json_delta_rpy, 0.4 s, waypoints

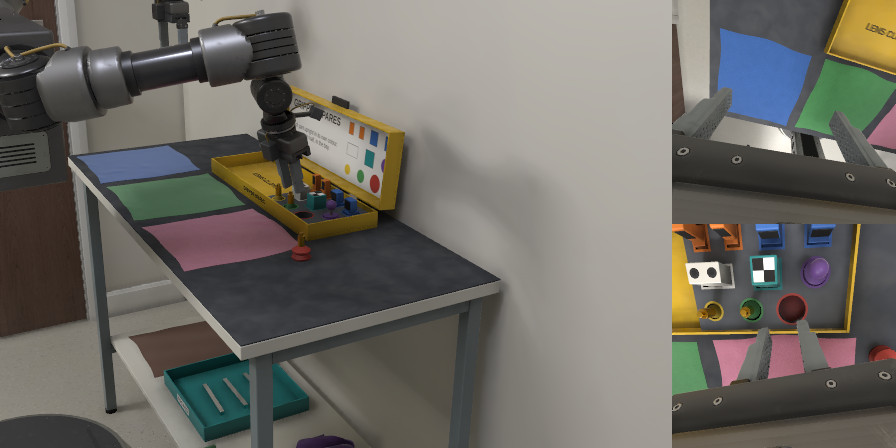R 579 -200 894, 26 4 -97, 15 -99 -1, 30. L 541 330 1093, 0 0 -100, 0 -100 0, 110. Base. Camera -215 -1605 1436, 50 78 -36, 85 -53 2

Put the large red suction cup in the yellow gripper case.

{"right": {"position": {"x": -33.0, "y": -74.2, "z": -2.5}, "rotation": {"roll": -0.4, "pitch": 0.1, "yaw": -0.9}}, "left": {"position": {"x": -0.2, "y": 0.0, "z": 0.1}}}
